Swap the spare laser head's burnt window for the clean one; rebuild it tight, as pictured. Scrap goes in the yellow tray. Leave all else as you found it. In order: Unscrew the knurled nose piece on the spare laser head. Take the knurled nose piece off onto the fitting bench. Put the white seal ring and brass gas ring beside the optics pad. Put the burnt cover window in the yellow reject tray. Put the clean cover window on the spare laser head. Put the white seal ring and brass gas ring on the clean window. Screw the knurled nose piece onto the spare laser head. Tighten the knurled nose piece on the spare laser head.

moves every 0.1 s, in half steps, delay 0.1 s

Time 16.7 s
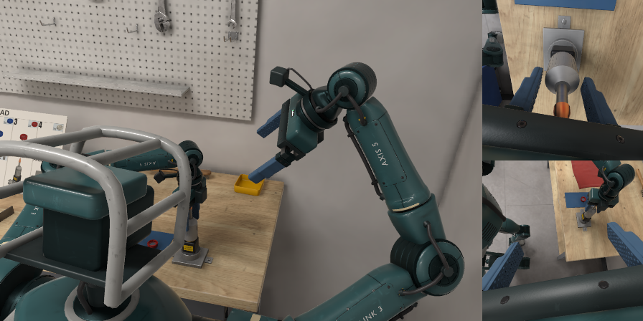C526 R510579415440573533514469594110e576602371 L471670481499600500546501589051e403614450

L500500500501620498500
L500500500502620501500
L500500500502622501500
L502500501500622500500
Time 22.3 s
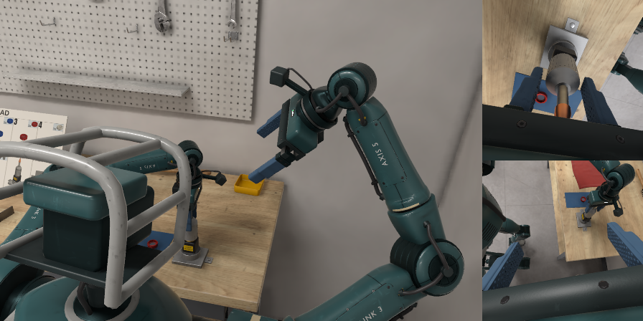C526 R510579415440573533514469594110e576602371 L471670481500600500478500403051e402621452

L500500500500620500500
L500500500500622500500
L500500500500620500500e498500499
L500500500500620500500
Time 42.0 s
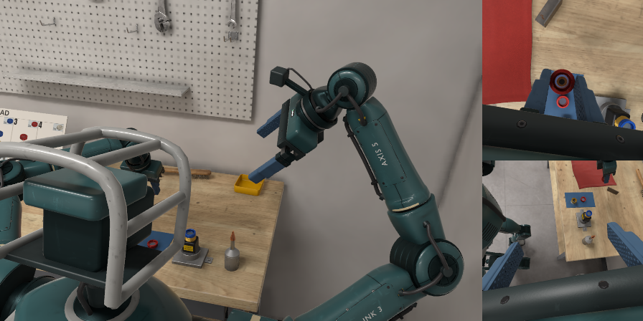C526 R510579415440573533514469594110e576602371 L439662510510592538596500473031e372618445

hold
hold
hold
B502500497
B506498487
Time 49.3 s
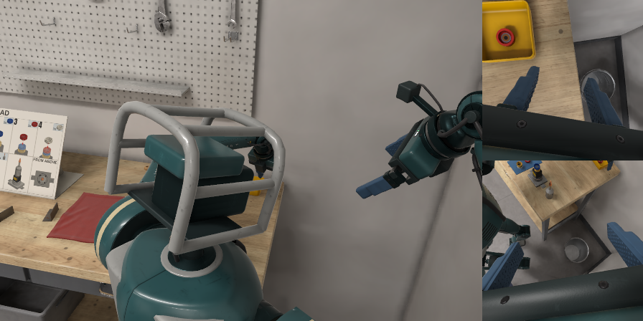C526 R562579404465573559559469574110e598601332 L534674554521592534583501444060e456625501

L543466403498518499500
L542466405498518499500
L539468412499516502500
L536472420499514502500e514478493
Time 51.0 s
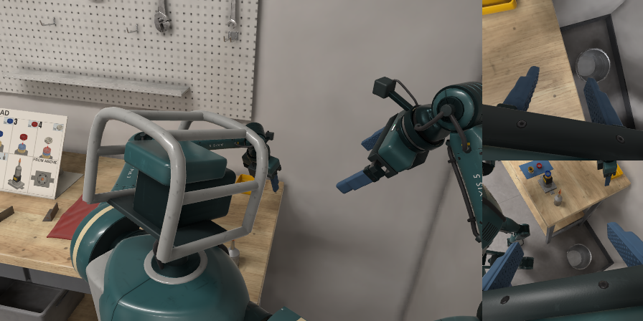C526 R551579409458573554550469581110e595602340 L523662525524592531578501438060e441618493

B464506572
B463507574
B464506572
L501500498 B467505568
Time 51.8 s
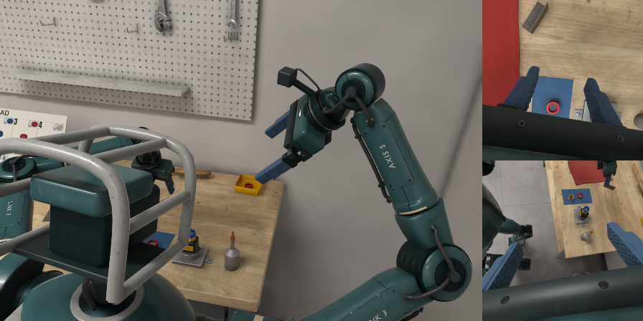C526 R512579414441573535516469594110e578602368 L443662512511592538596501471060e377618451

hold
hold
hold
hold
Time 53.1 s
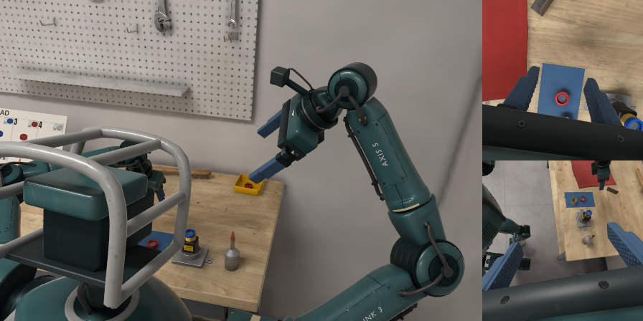C526 R511579415440573533515469594110e576602370 L440670505510592537596501472055e370621445

L507574450495504502500
L505566454496504500500
L504548467
L500530480497502501500
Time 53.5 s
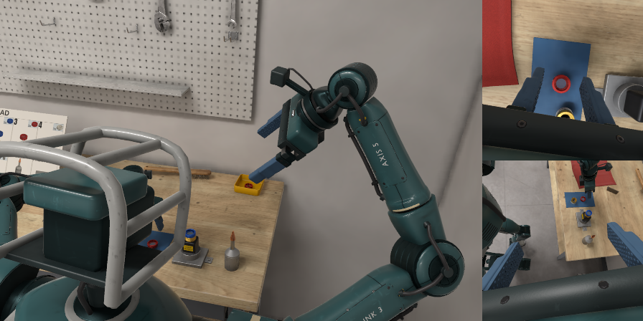C526 R511579415440573533515469594110e576602370 L441686495511594534595501468048e367627445

L500514491
hold
hold
hold
L502508501
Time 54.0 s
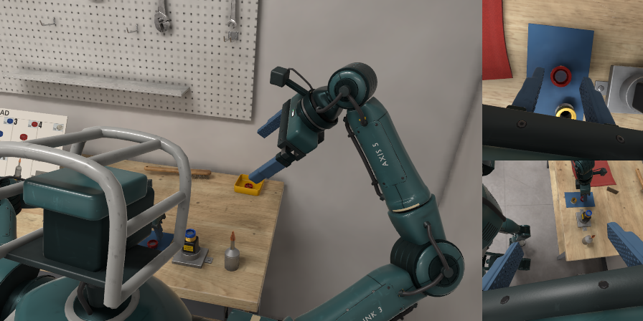C526 R510579415440573533515469594110e576602370 L441689492510594532594501467048e366629445

L502520501
L500530500e504504502
L499534502
L501526503
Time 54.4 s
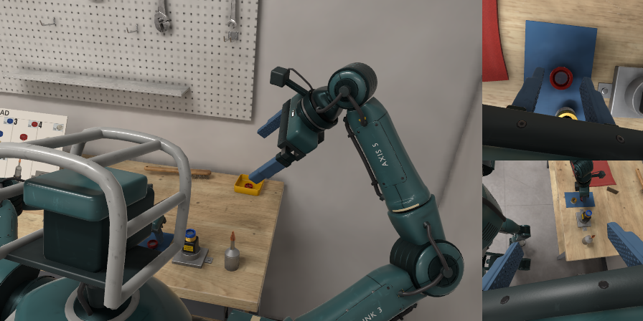C526 R510579415440573533514469594110e576602370 L441694492510594532594501467048e367629445

L500518500501500498476
L500508500
L500504500
hold
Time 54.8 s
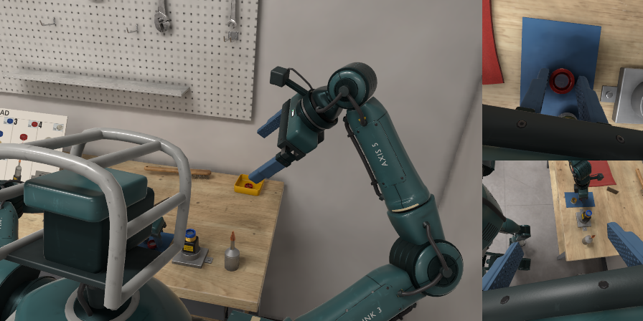C526 R510579415440573533514469594110e576602371 L441697492511594533594500467032e367631445

hold
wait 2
L500492500499500502490
L501478498
L511458496500504500500
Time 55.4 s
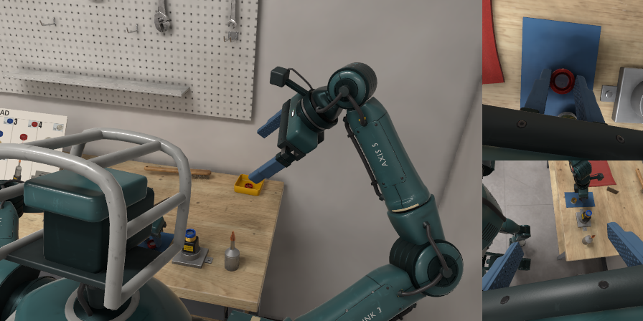C526 R510579415440573533515469594110e576602371 L441696492510594533594501467030e367631445

L522442490501508498500
L539432480500514500500
L559428471500518500500
L570432465500520500500
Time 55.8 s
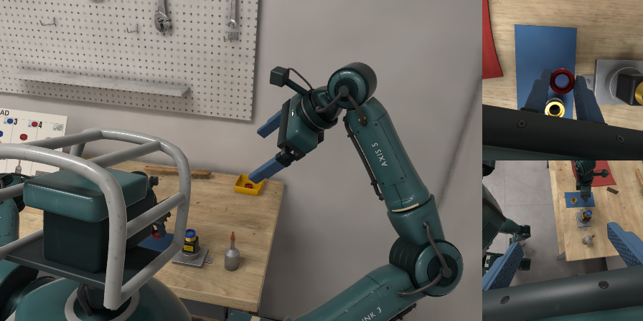C526 R510579415440573533515469594110e576602371 L447684489513594532592500460030e368627445

L575438463500520500500
L574450463500518500500e551470514
L568462465500514500500e550472511
L553478475500510500500
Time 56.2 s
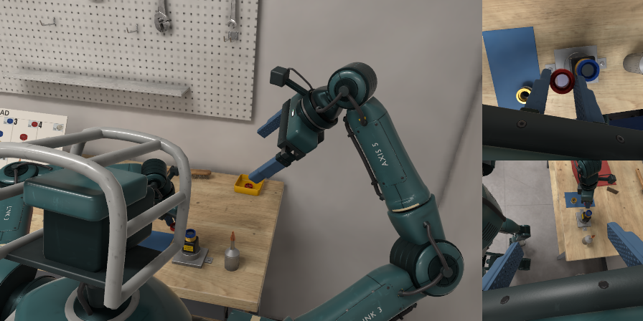C526 R510579415440573533515469594110e576602370 L463672481517594530585501448030e378620448

L533492484
L514498493
L503500497501502498500
hold
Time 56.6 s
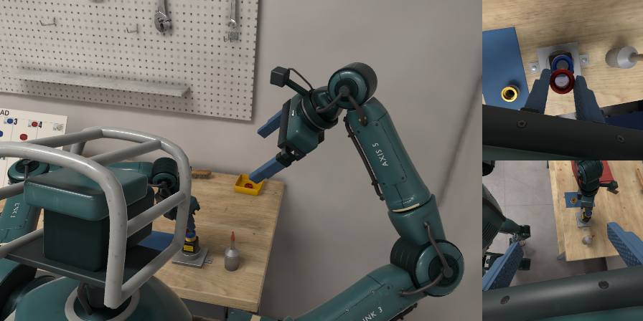C526 R510579415440573533515469594110e576602370 L469670478518594529584501445030e385618450

hold
L506504511
L511510520
L511516520
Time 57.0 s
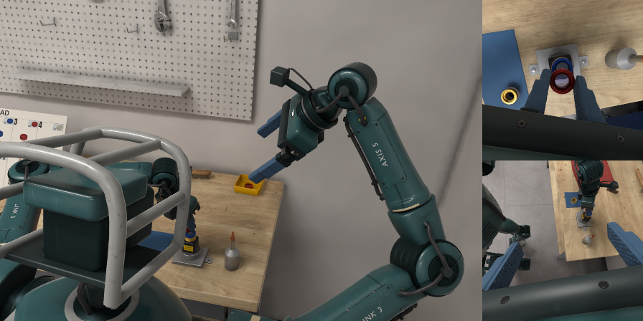C526 R510579415440573533515469594110e576602370 L470670480519594529583500445030e385618450

L507520514
L504520506
L501516503
L502512501
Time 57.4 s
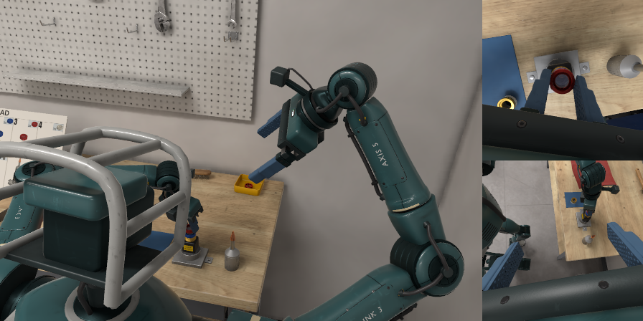C526 R510579415440573533515469594110e576602370 L471674482519594529583500445030e387620451

L500508500
L500506500
hold
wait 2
L500502500500500500510
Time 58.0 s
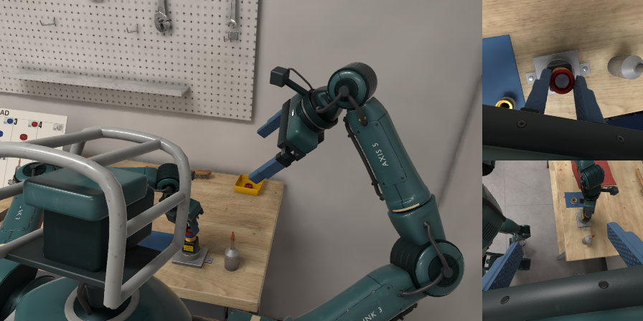C526 R510579415440573533515469594110e576602370 L471675482519594529583500445030e387621451

L500502500500500500509
hold
hold
L498494499500500500507
L498482499
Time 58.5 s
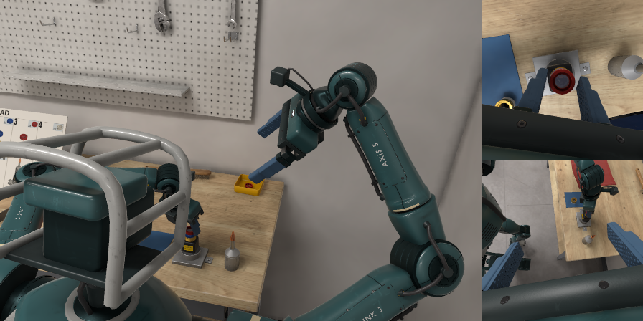C526 R510579415440573533515469594110e576602370 L471676482519594529583500445039e387621451

L492472499500498500500
L477468497499494502500
L453480492497492501500
L429504488497488501500
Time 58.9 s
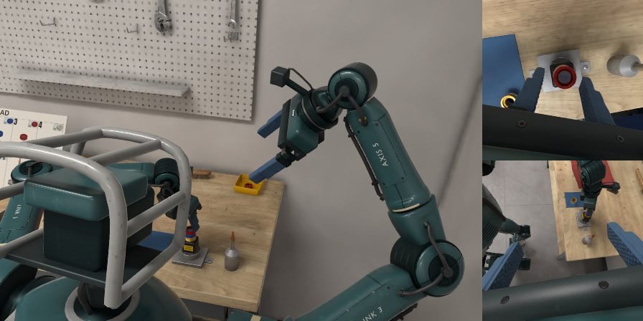C526 R511579415440573533515469594110e576602370 L469671482518594530584501446046e385619450

L414528486497484501500
L411546483497482501500e428514475
L420554484497484501500
L433558488497486501500
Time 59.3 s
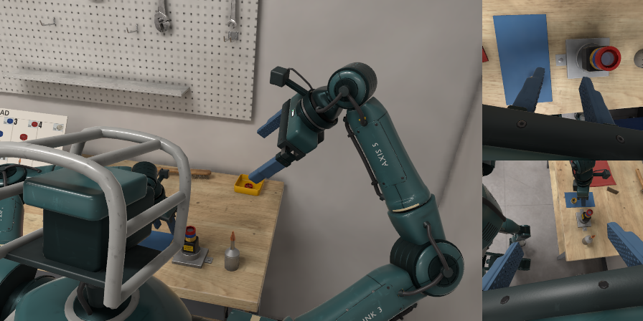C526 R510579415440573533514469594110e576602370 L452675479515594530590500456046e371621446

L451552491497490503500
L474538495499494502500
L490522498
L496510498500498500500
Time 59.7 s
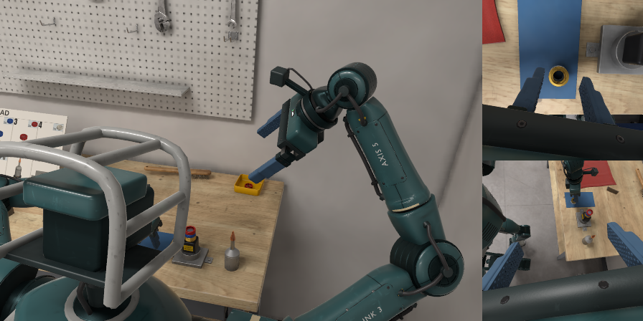C526 R510579415440573533515469594110e576602370 L442686477512595530593500463046e362626442

hold
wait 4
L502500501
hold
L502500501
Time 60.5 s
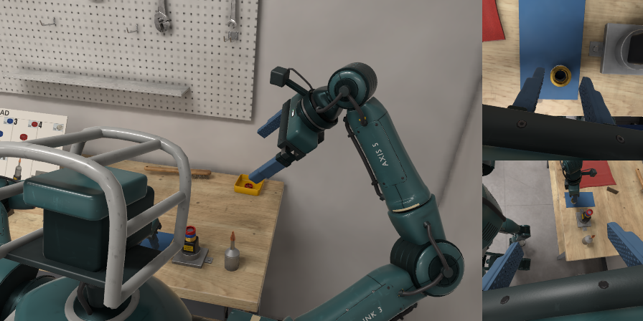C526 R510579415440573533515469594110e576602370 L441687477511595530593500463046e362626442

hold
hold
L500512500
L500526500
L500538500
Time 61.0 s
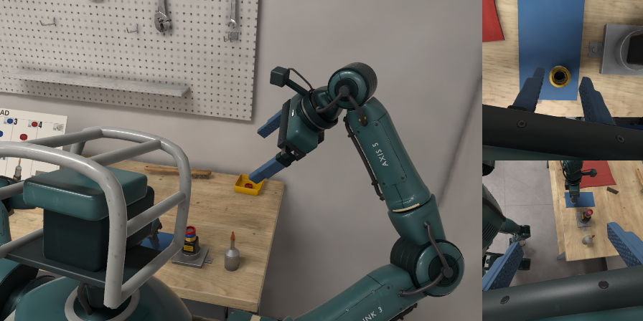C526 R510579415440573533515469594110e576602370 L441688477511595530593500463046e362627442

L500542500
L500536500
L500524500500500500477
L500512500
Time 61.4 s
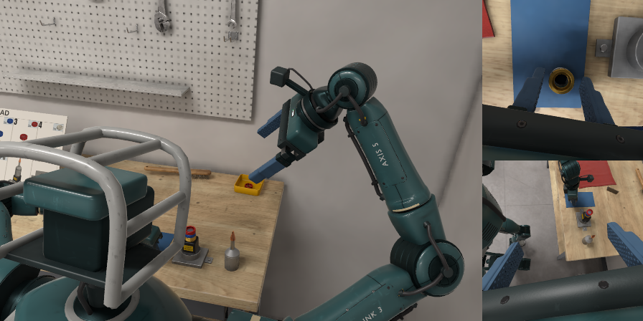C526 R510579415440573533515469594110e576602370 L441696477511595530593500463046e363630443

hold
hold
hold
L500492500
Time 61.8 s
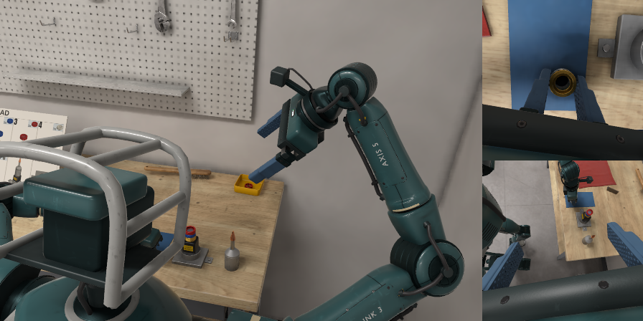C526 R510579415440573533515469594110e576602370 L441697477511595530593500463031e363631443

L500478500
L506458501500504500490
L514442502500508500500e510470502
L532428501500512500500e523462508
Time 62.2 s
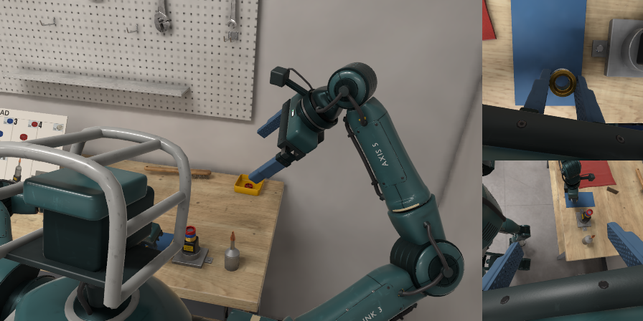C526 R510579415440573533515469594110e576602370 L442691477512595529592500462031e363629443

L551420503500514500500
L568426504500516500500
L579436504500516500500
L580448503500514500500
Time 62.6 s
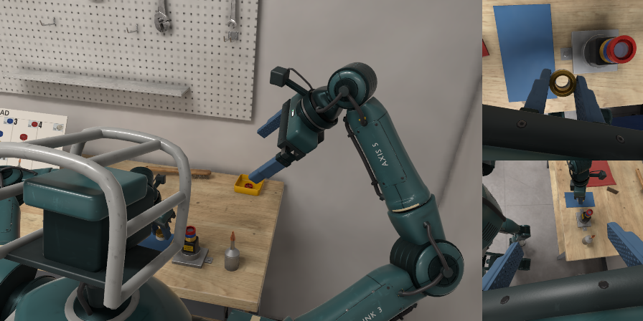C526 R510579415440573533515469594110e576602370 L454676478515595528588500452031e370622446

L575458503500512500500
L556472503501508498500
L534484502501506498500
L514494502
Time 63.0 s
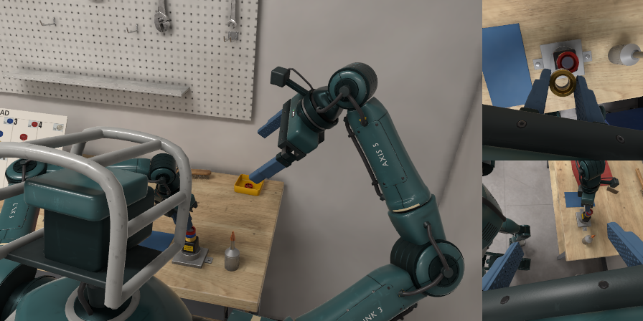C526 R511579415440573533515469594110e576602370 L468668478517595527584500446031e384618449

L504498500
hold
L500500500
L501500503
L506504511
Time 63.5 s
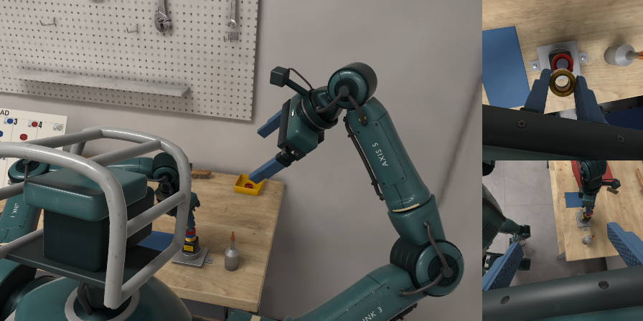C526 R510579415440573533515469594110e576602370 L469667478518595526583500445031e385617450

L512508518
L513514519
L511520516
L505520509
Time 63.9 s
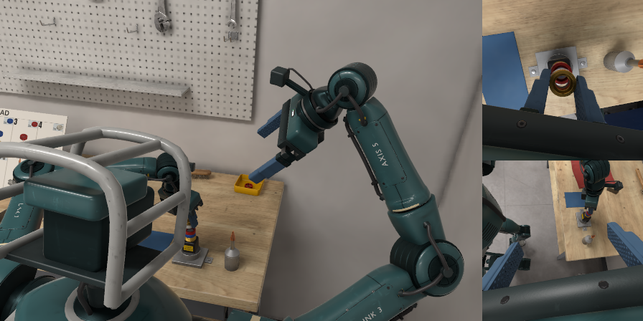C526 R510579415440573533515469594110e576602370 L471669481517595526583500445031e388618450

L501516503
L500512500
L500510500
hold
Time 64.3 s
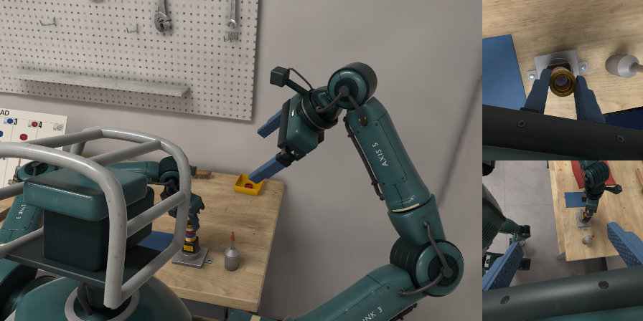C526 R510579415440573533515469594110e576602370 L472673482518595526583500445031e388620451

hold
hold
L500504500500500500510
L500504500500500500509
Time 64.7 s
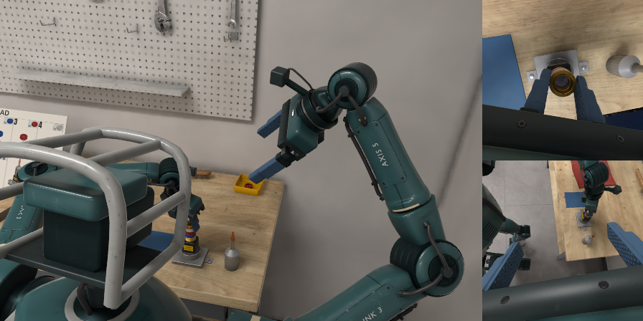C526 R510579415440573533515469594110e576602370 L472673482518595527583500445031e388620451

L500502500
hold
L500492500500500500507
L500482500
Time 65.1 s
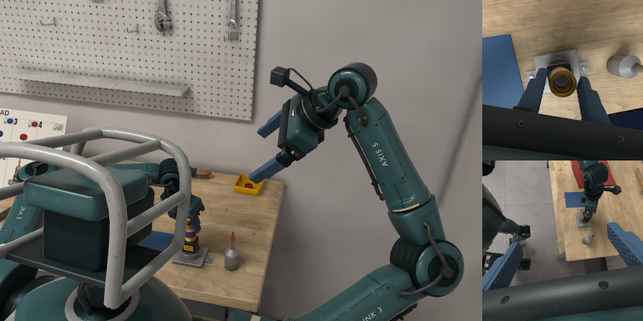C526 R510579415440573533515469594110e576602370 L472673482518595527583500445040e388621451

L503468497497502501500
L511454496494504504500e519470497
L530454491492506508500
L557466484486512511500
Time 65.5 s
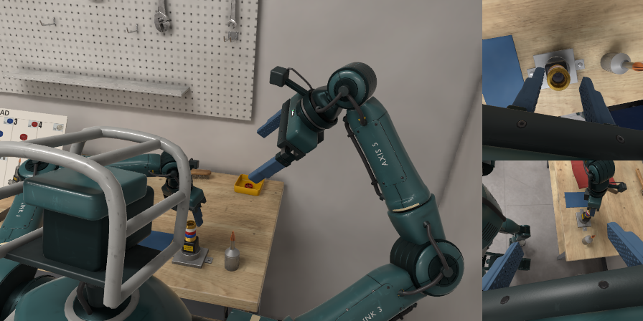C526 R510579415440573533514469594110e576602370 L473666482516596524582500443047e390617450

L579486476482516516515
L586502475478518519500
L583514476479518517500
L578518478483516514500
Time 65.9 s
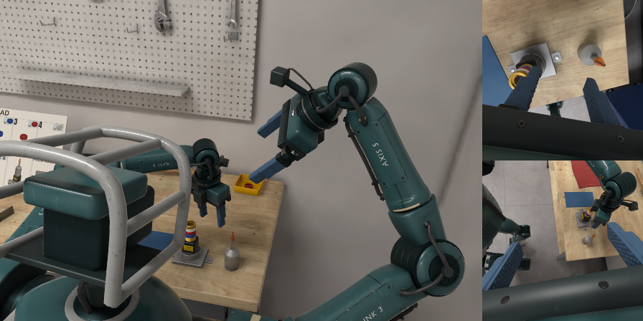C526 R511579415440573533515469594110e576602370 L490664477506599509575501434062e411615450

L563516482488512512500
L542512488492506508500
L522506495497502503500
L507502499
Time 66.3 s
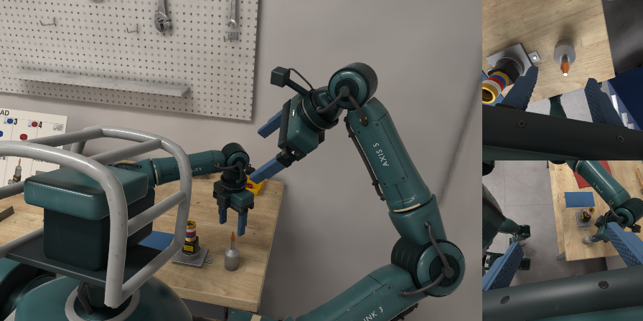C526 R511579415440573533515469594110e576602370 L501667473499600499570500428062e431618445

hold
hold
hold
L502514501500500500494
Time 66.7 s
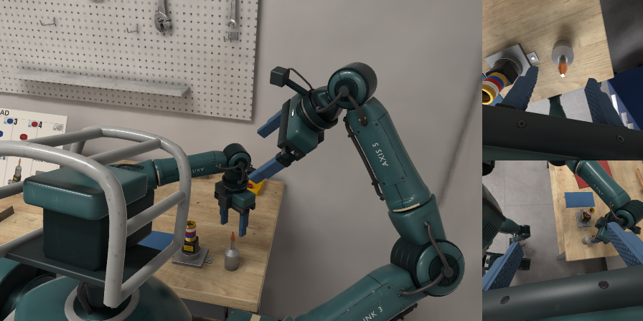C526 R510579415440573533515469594110e576602370 L502667473499600499570500428062e433618445

L501532503
L501558503
L499578502
L500578500
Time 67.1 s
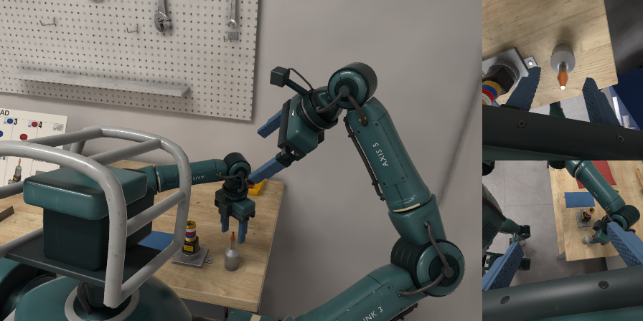C526 R510579415440573533515469594110e577602370 L502676473499600499570500428056e432621445

L500566500
L502546501
L500530500500500500474
L500514500
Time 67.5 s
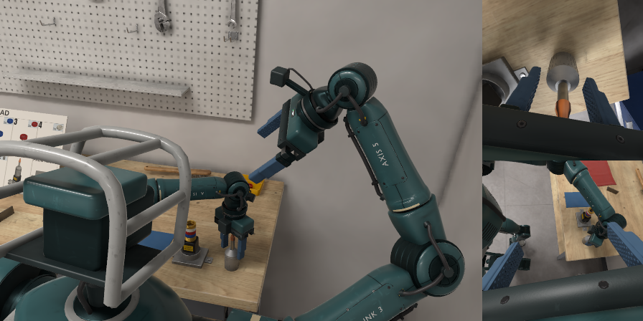C526 R510579415440573533515469594110e577602370 L502688473499600499570500428054e432628446

L500506500
hold
hold
L500490500500496500500
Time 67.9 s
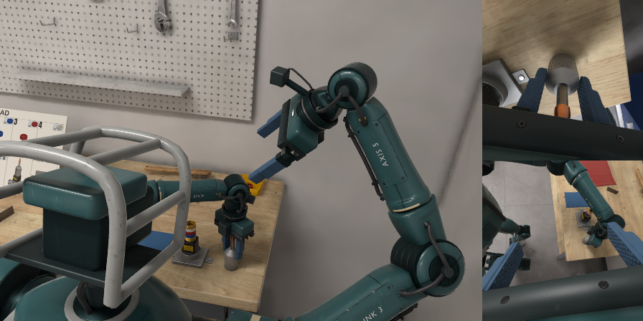C526 R510579415440573533515469594110e577602370 L502689473499600499570500428041e432629446

L500476500500488500500
L497452501501468498500
L495436502502444501500
L488430501500426500500
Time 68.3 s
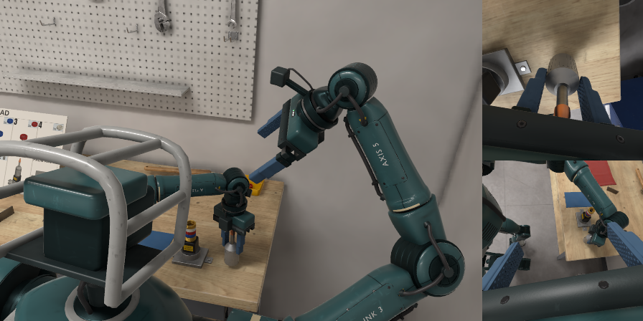C526 R511579415440573533515469594110e577602370 L502682473499600500581500441041e432627447

L486432502500416500500
L478438505500412500500
L473444506500412500500
L468450508500412500500
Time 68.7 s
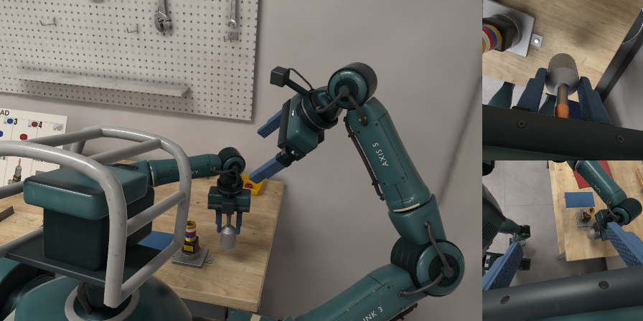C526 R510579415440573533515469594110e576602370 L498669474499600500600501499041e429619446

L463452510500412500500
L458458510499412502500
L453464512497412501500
L448468514500412500500
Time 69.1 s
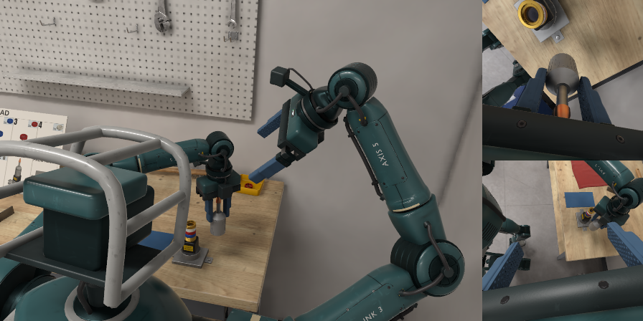C526 R510579415440573533515469594110e577602370 L490659476499600500580501560041e422612447

L443474516500412500500
L439478514500418500500
L441484515498428499500
L453490512499448502500
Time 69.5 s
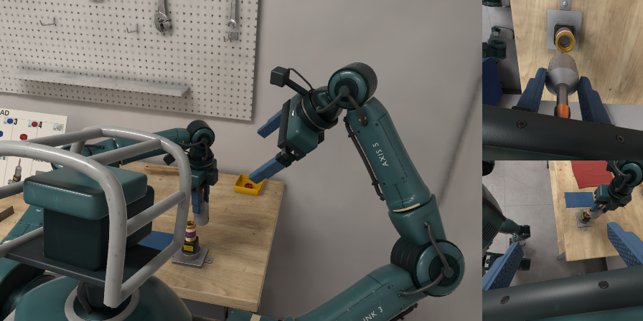C526 R510579415440573533515469594110e577602370 L477654480500600500530500595041e411608448

L468496508499468502500
L485498504500484500500
L495500502
hold
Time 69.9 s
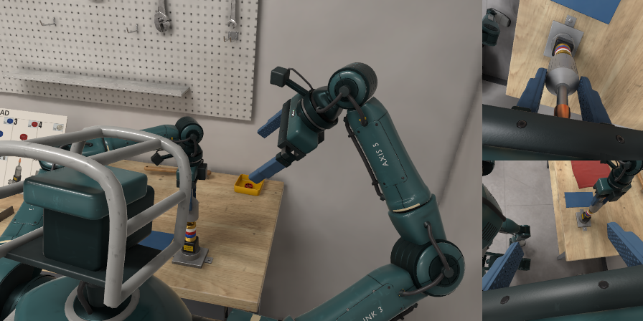C526 R510579415440573533515469594110e577602370 L471653481499600500509500600041e404607448

hold
hold
L500504500
L497508501
L497510501
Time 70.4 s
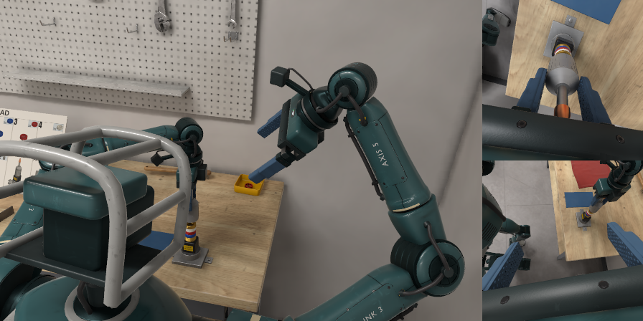C526 R510579415440573533515469594110e577602370 L471654481499600500509500600041e404607448

L497510501
L500512500
L500512500
L500510500
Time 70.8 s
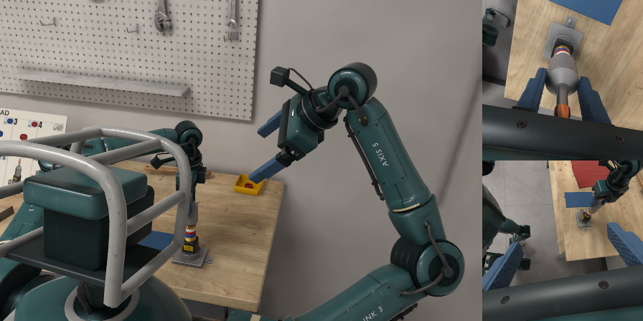C526 R510579415440573533515469594110e576602370 L471656482499600500509500600041e404608449

L500510500
L500512500
L498512499
L498510499
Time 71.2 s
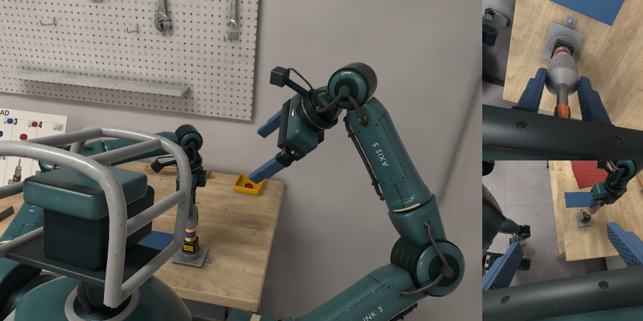C526 R510579415440573533515469594110e576602370 L471659482499600500509500600041e403609449

L500510500
L500510500
L500510500
L500512500
